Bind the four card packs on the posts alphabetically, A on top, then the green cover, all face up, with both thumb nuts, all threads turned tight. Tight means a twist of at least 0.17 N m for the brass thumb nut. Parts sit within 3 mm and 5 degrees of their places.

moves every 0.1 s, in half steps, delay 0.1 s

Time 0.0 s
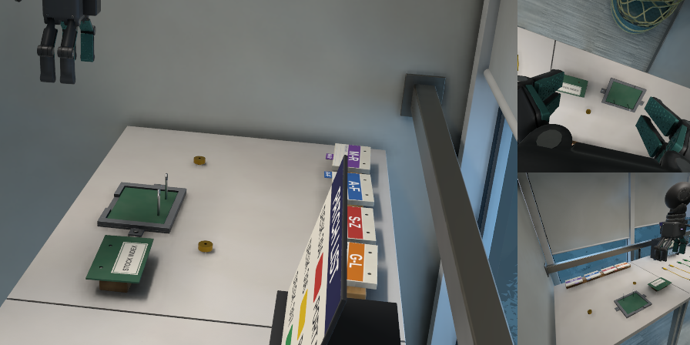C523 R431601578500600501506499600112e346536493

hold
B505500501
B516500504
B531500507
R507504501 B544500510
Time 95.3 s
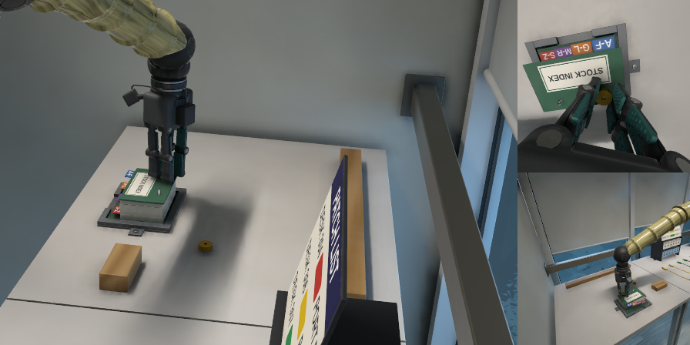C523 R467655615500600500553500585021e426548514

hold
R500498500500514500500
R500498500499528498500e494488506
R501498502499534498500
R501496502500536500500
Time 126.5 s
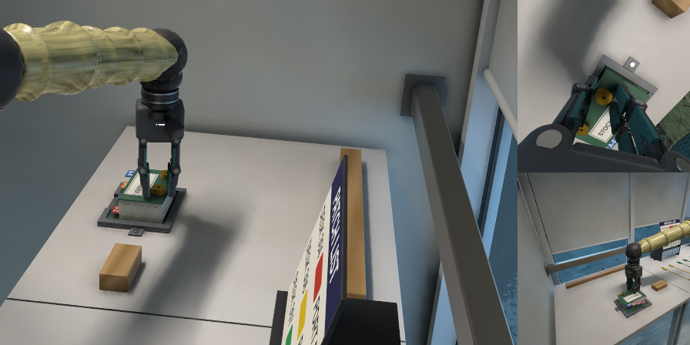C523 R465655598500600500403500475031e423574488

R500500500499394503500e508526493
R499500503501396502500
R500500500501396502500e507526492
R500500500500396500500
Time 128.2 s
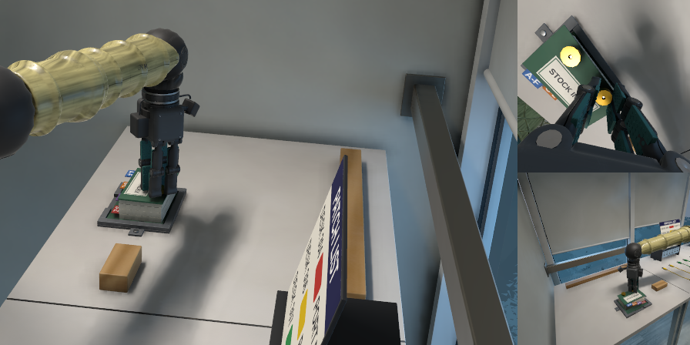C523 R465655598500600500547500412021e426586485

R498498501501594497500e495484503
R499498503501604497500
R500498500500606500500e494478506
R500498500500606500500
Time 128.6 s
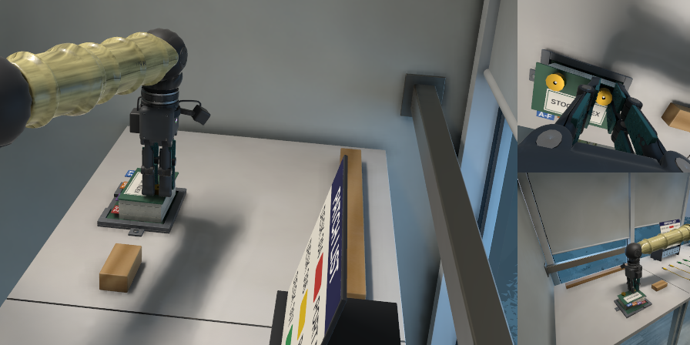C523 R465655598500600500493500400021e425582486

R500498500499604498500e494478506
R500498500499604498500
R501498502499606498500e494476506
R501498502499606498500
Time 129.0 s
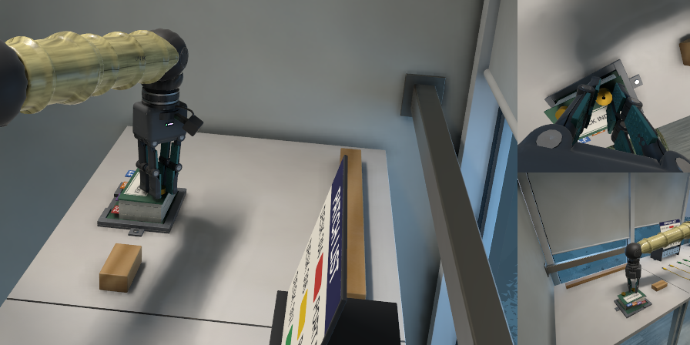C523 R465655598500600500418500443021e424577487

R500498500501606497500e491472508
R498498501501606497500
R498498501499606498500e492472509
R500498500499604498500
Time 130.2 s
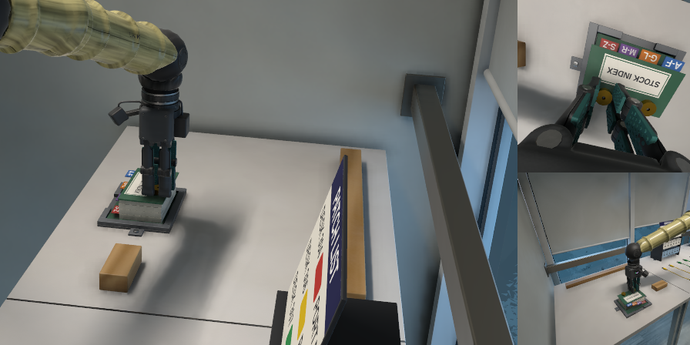C523 R465655598500600500522500598021e418557495

R500498500499608498500
R500496500499608498500e483452530
R500496500499610498500
R500496500499606498500e480450537
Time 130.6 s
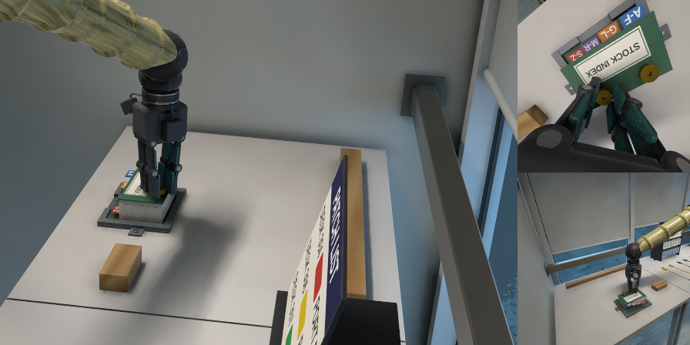C523 R465655598500600500586500551021e415548501

R500496500499590498500
R500496500499564498510e487468526
R500496500499534498500
hold
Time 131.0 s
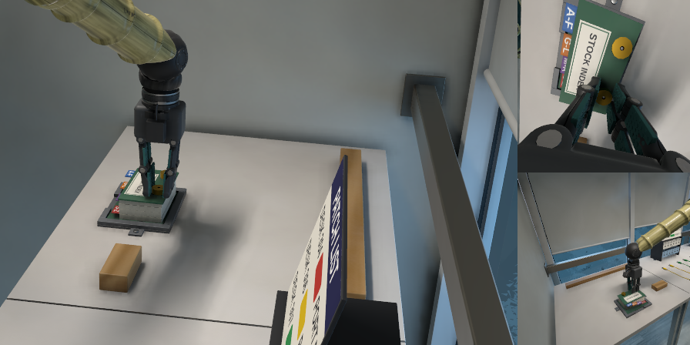C523 R465655598500600500599500487026e411539508

hold
R498500501500496500500
R498500501500476500500
R500500500500452500500e510526478
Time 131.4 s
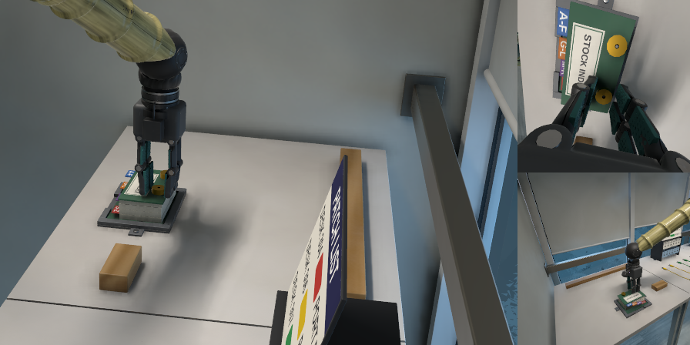C523 R465655598500600500599500483031e411538509

R500502500499424503500e518542467
R501502502499400503500e520550463
R501500502500392500500e518550462
R500498500500390500500e515548466
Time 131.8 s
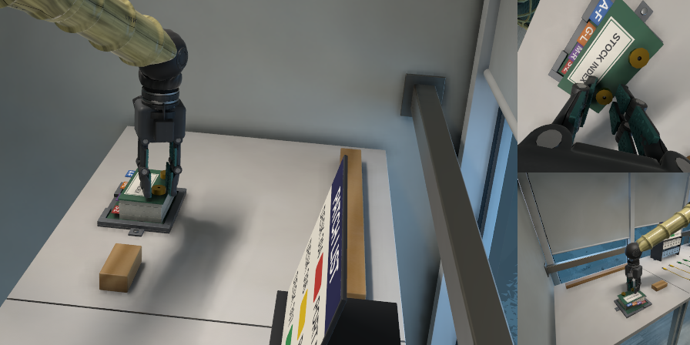C523 R465655598500600500593500537031e414546503

R500500500501392502500e515546471
R501502502501394502500e516544475
R499500503500396500500e513540479
R498500501498396501500
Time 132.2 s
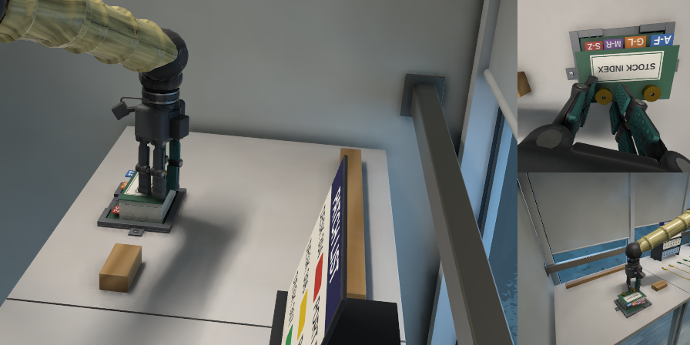C523 R465655598500600500536500593031e417556496

R500500500498394501500e513538483
R500500500501396502500
R500502500501396502500e511536482
R499500503500394500500
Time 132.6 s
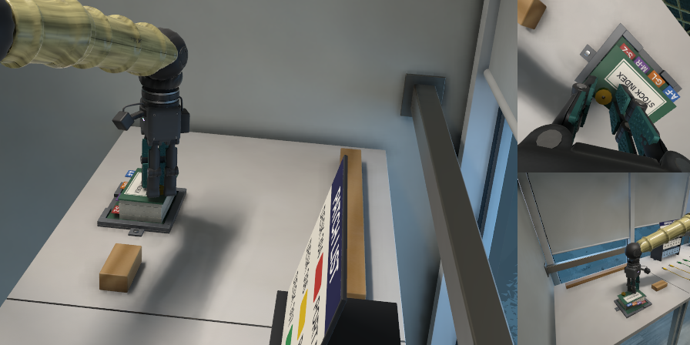C523 R465655598500600500459500591031e420564492

R499500503498394501500e511532487
R498500501498394501500
R500500500500396500500e507530489
R501500502501396502500
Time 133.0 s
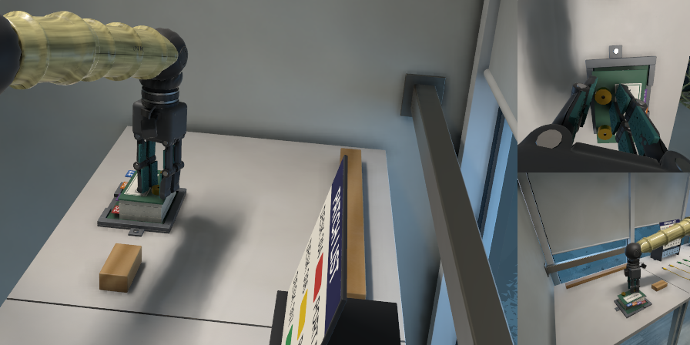C523 R465655598500600500406500534031e422570489

R500500500499394503500e508530491
R500500500500394500500
R498500501500394500500e507526492
R498498501500396500500
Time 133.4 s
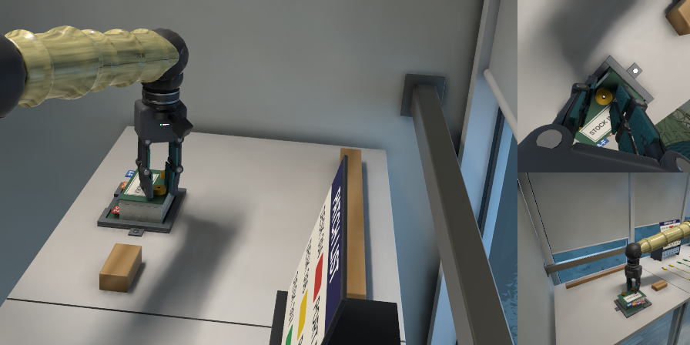C523 R465655598500600500410500456031e423577487

R501502502499396503500e509528492
R500502500499396503500
R500500500500400500500e506524494
R498498501500416500500
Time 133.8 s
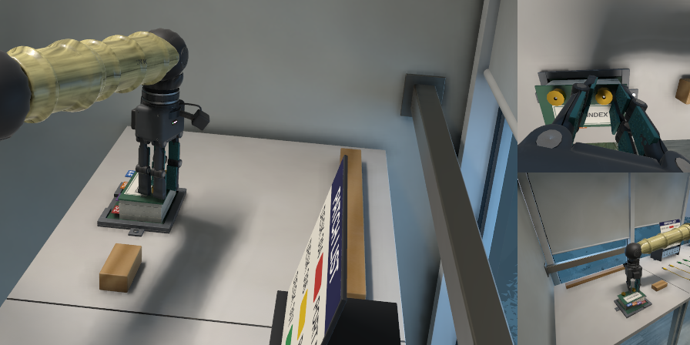C523 R465655598499600500468500405031e425582486

R498500501500440500480
R501500502500470500500
hold
hold
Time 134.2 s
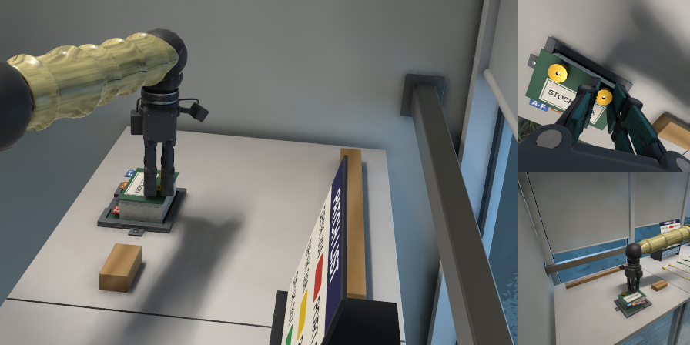C523 R465655598500600500514500401022e426584485

hold
hold
R500500500500542500500e498496501
R500500500500586500500
R500498500500602500500e495482503
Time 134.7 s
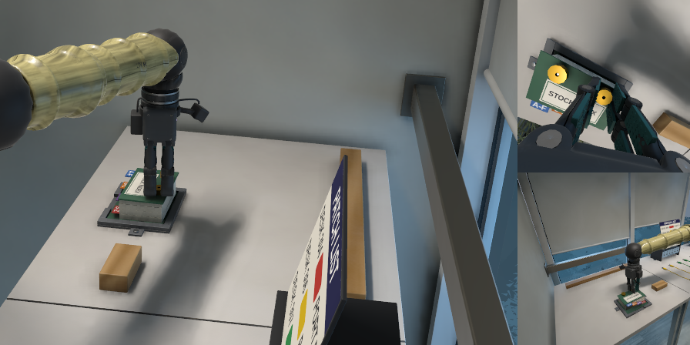C523 R465655598500600500502500400021e426584485

R500498500500602500500
R500498500501602497500e494480506
R500498500501602497500
R500498500499602498500e492476507
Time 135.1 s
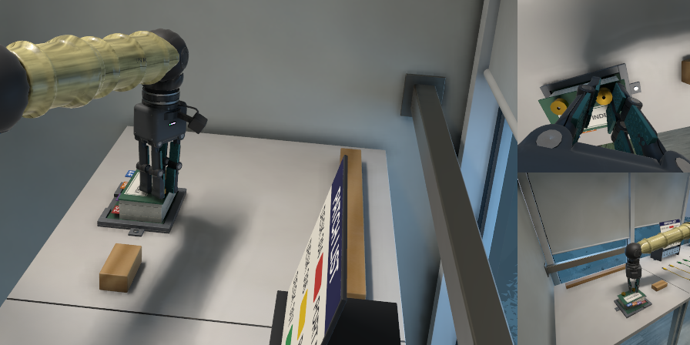C523 R465655598500600500432500427021e424579486

R500498500499602498500
R500498500499602498500e493474508
R498498501499602498500
R500498500499604498500e493474508
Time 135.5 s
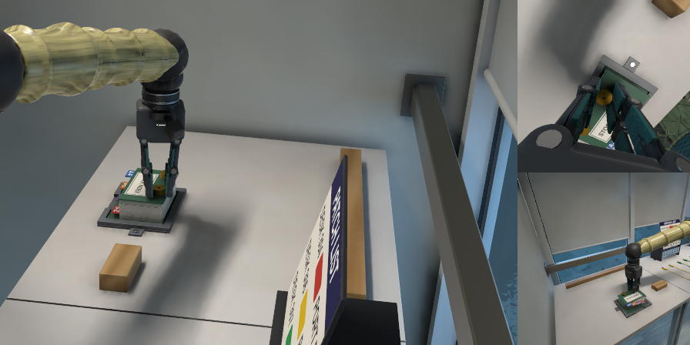C523 R465655598500600500400500495021e423574488

R498498501499602498500
R500498500499602498500e492472509
R500498500499600498500
R500498500499602498500e489466513
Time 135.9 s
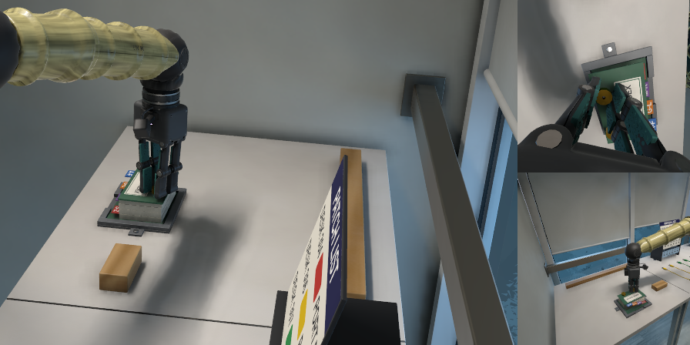C523 R465655598499600500425499566021e421568490

R498498501499598498500
R500498500499574498500e493474511
R500498500499550498500
R500498500499538498500
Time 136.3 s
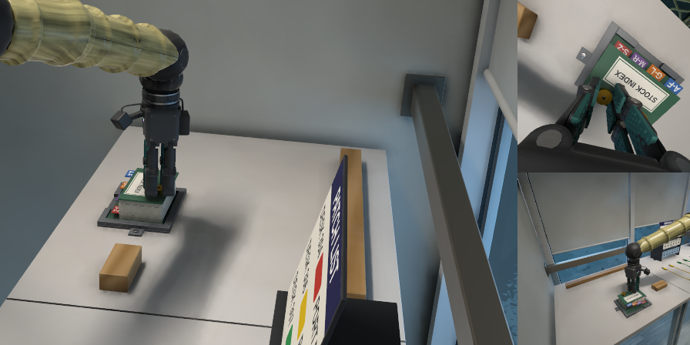C523 R465655598499600501484499599021e419562493

R498498501499536498500e496486509
R500498500499536498500
R500498500499536498500
R500498500497536499500e498488508
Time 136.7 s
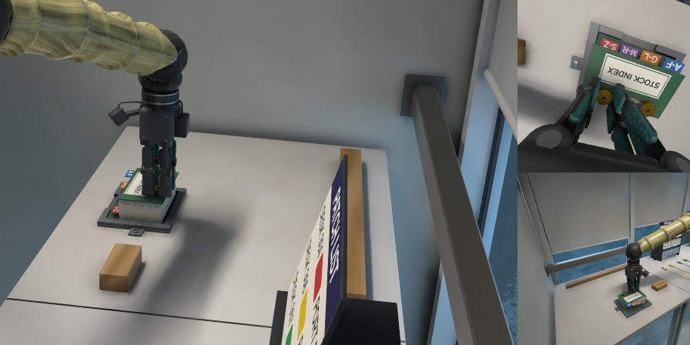C523 R465655598500600501513499599021e418559494

R500498500498536501500
R500498500500536500500
R500498500499536498500
R500498500499536498500
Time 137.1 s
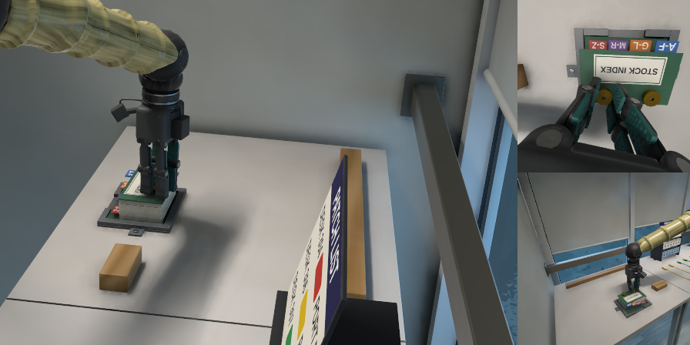C523 R465655598500600500540500592021e417556496

R500498500500536500500e498490508
R500498500500536500500
R500498500500536500500
R500498500500528500500
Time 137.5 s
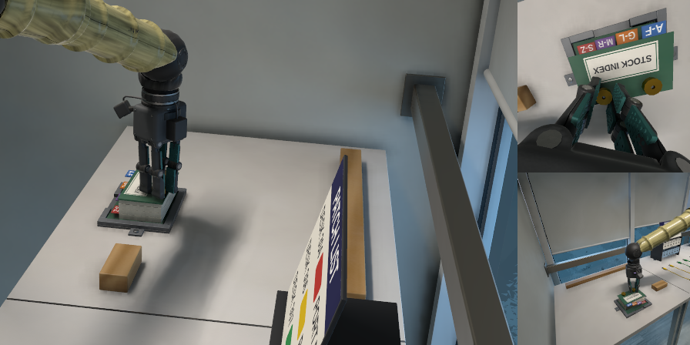C523 R465655598500600500562500578021e416553498

R500498500500518500500
R500500500500496500500
R500500500500490500500
hold
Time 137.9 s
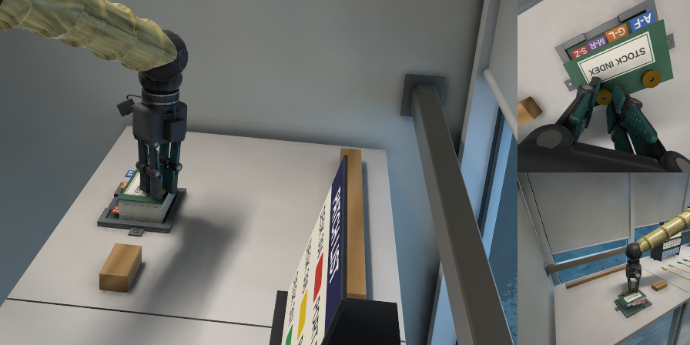C523 R465655598500600501571500571021e416551499

hold
hold
R500500500500512500500
R500498500499528498500e498490508
R500498500497536499500
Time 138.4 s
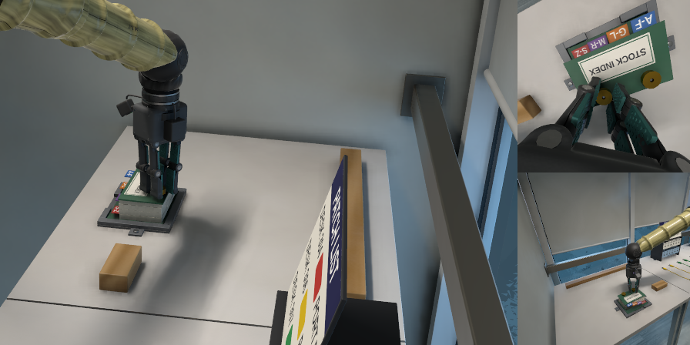C523 R465655598500600501572500570021e415551499

R500498500500538500500
R500498500500540500500
R500498500499538498500e494484513
R500498500499538498500
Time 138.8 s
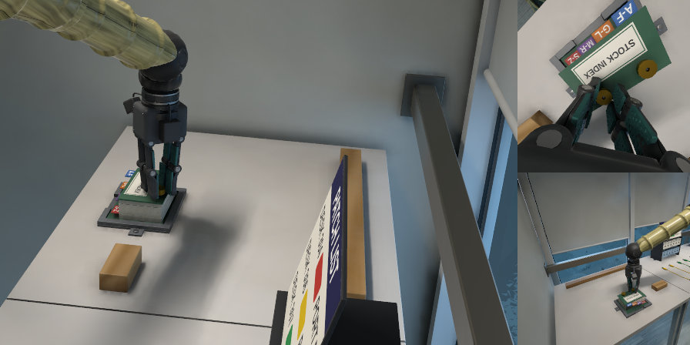C523 R465655598500600500588500548021e414547501

R500498500500540500500
R500498500500540500500e494482513
R500498500500536500500
R500498500499524498500
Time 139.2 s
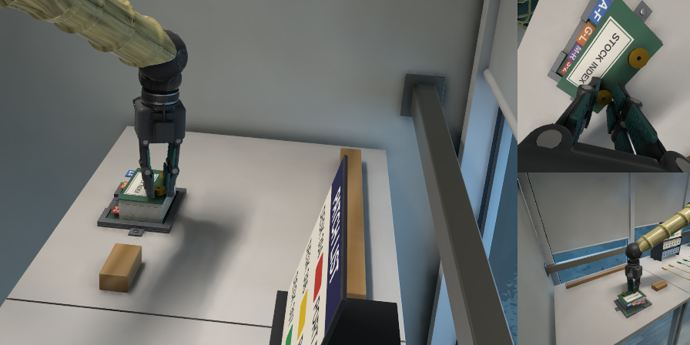C523 R465655598500600500597500523021e413544504

hold
hold
hold
R500498500500500500500
R500498500500508500500
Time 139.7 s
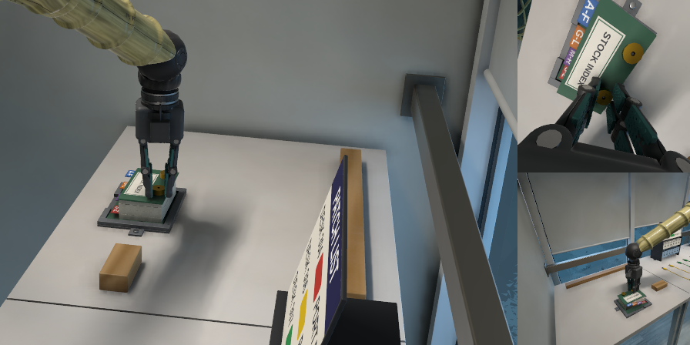C523 R465655598500600500599500513021e413542505

R502498499500522500500e498494504
R502498499500530500500
R502498499500532500500
R500498500500534500500
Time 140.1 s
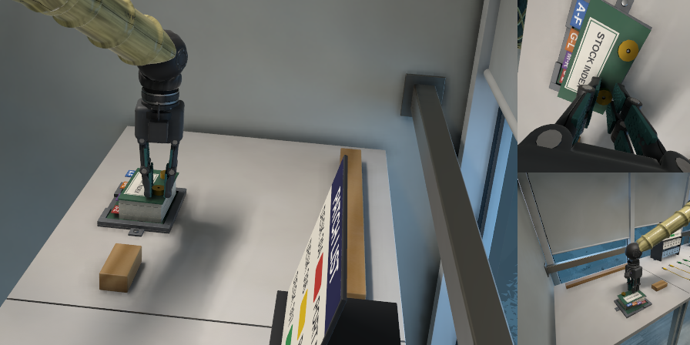C523 R465655598500600500600500501021e412541506

R500498500499534498500e493484516
R500498500497528499500
R502498499500516500500
hold
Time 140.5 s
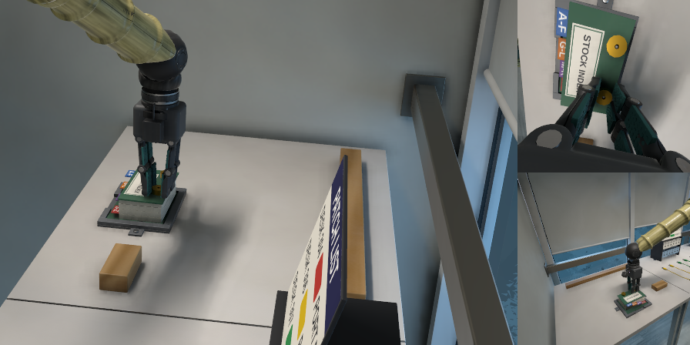C523 R465655598500600500598500480021e411538509

hold
R500500500500500500500
hold
hold
hold
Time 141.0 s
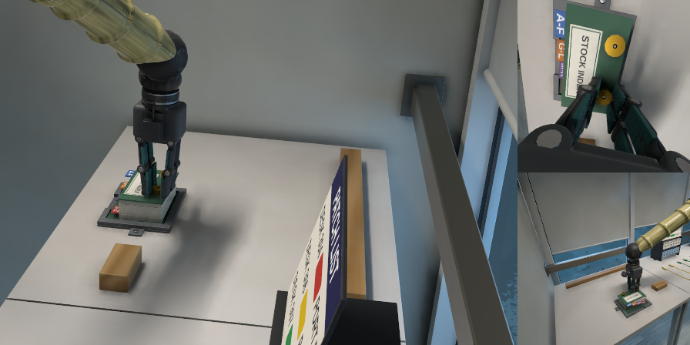C523 R465655598500600500598500479021e411538509

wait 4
R500500500500500500515
hold
hold
hold
R498494501500502500505
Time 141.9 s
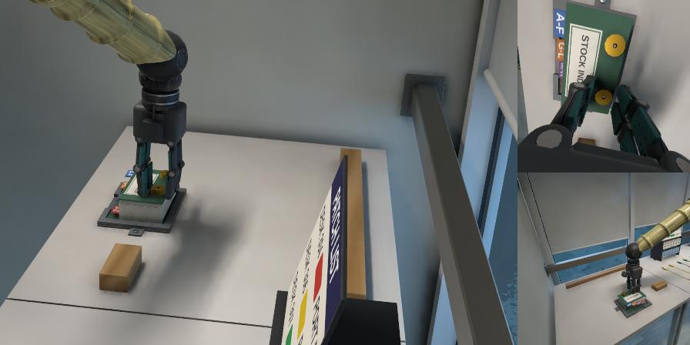C523 R465656598500600500598500479036e411538509

R500476500500504500500
R500454500500502500510e478486494
R496432500e468484488
R490420499498500501513e459482484
